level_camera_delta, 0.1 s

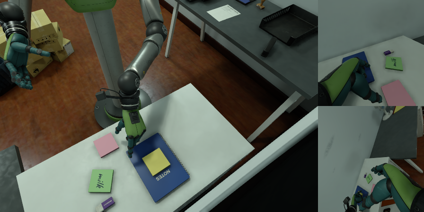R -380 425 419, 84 21 -50, -54 40 -74, 96, tips 15 -12 123, 21 106 124, 4 106 125, -13 107 122, -28 104 102. L -124 649 272, -37 90 -25, -54 1 84, 65, tips 15 7 124, 15 -101 125, 6 -44 74, -10 -40 66, -21 -39 60. Camera 714, 1 83 56, 100 -1 0

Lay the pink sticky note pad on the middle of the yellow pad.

R500500500 L457505520501502500500t500500500i499501500m500501499r500500499l501500500
